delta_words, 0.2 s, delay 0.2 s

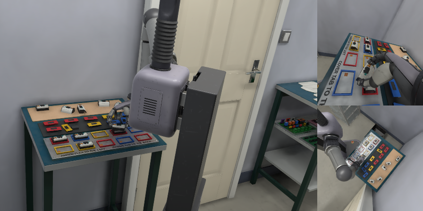R -77 715 1320, 1 87 -49, -100 0 -3, 51, tips 13 6 105, 20 70 105, 5 70 105, -8 36 47. Base. Camera 1626, 6 41 91, 99 -13 0

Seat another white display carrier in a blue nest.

R right 35 down 13 near 43 ccw 26 close 15t502517498i499491500m499492499r499501500 B500500500
